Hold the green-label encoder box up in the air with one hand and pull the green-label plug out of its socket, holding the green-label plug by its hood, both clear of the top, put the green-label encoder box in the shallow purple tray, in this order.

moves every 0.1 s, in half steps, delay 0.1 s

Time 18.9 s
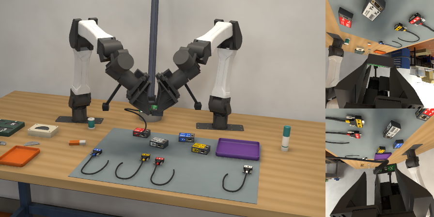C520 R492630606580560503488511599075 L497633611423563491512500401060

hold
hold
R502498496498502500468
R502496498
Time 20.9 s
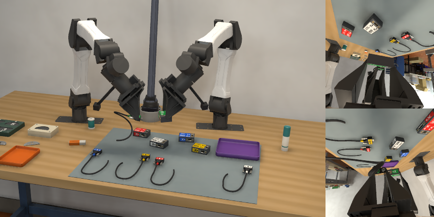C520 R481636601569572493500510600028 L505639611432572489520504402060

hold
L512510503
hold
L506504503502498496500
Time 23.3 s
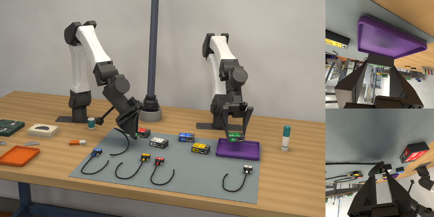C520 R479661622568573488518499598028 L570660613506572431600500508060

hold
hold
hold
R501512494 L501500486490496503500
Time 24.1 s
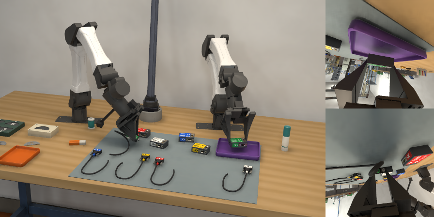C520 R479664622567573488518499598028 L572664612510569428599501515060

R505514490 L494506481
R505510490 L496500479
R505506490 L498496482
L498494484
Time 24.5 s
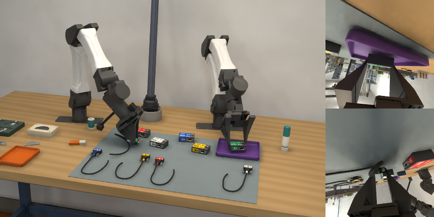C520 R479667622568573488518499598028 L571667611508567427599503514060

hold
hold
hold
R500502496500502500528 L499494492494500501516
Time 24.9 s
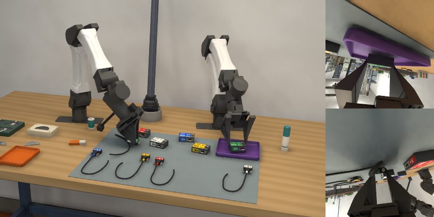C520 R480667621568572488518500598028 L571667610508567426599503514060

R500502496
hold
L497496494
R500498496 L497494494
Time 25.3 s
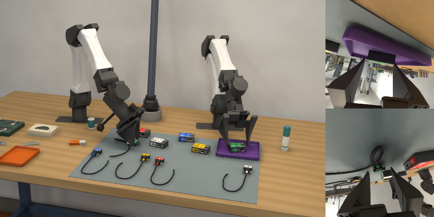C520 R480667621568572488518500598056 L571666610508566425599503514075

R498486496 L496484496
R496470498498502498503 L498468496
R488438501 L496438500
R477410508500502498512 L495416508502502502500
R463390512503502494500 L494400519508504499500
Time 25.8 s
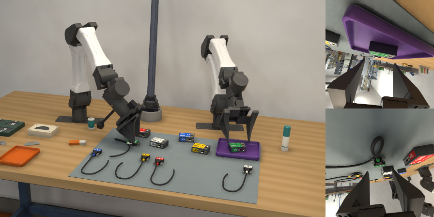C520 R480662620569571485519502598069 L572660608509562422599503514075

R449390523505500492504 L493402529514506498500
R448412531507496495500 L492424535521508496500
R458440534508494497500 L494454540
R473468531 L496484536
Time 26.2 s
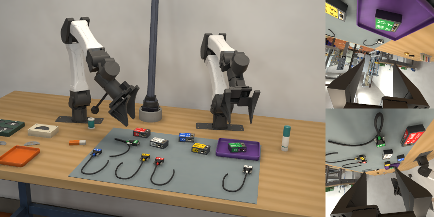C520 R474645619572566481522504597075 L571642607508560421599502512075

hold
hold
hold
L497506510
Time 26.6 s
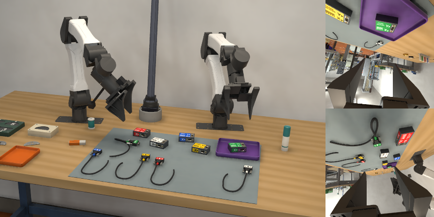C520 R471642622572567484521501598075 L571641611508565425599501511075

L497504506504502498500
R502498504
hold
L502500504
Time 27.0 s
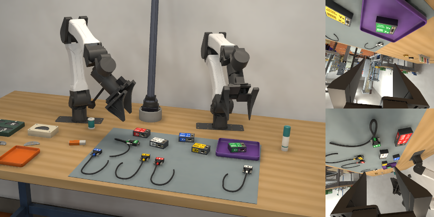C520 R471642622572567485520501598075 L571641611507566425599501510075

hold
hold
hold
hold
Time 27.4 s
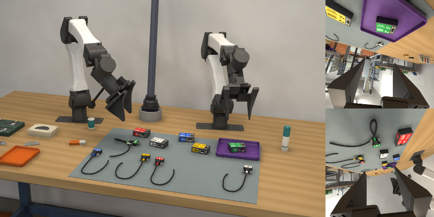C520 R471642622572567485520501598075 L571641611507566425599501510075

hold
hold
hold
hold
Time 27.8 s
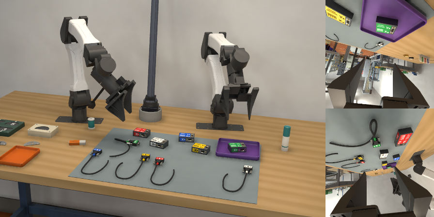C520 R471642622572567485520501598075 L571641611507566425599501510075

done
